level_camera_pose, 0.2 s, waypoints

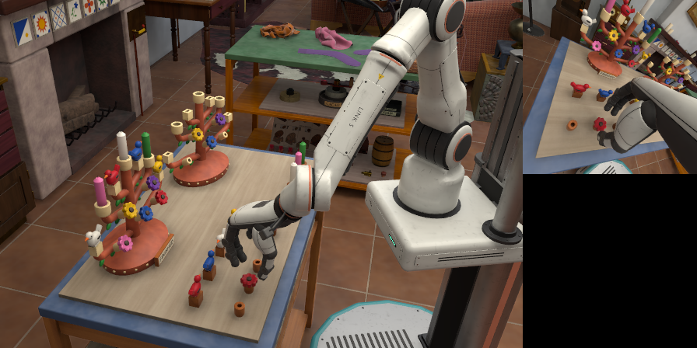R -3 782 889, -1 100 0, -74 0 67, 51, tips 21 30 176, 34 103 178, 9 103 178, -14 57 94, -31 55 85. Base. Camera 879, 1 52 85, 100 -3 0
R499696472499600500426500567051t500500500i500500500m500500500r500500500l500500500 B500500500

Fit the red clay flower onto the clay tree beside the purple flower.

R499698473499600500426500567051
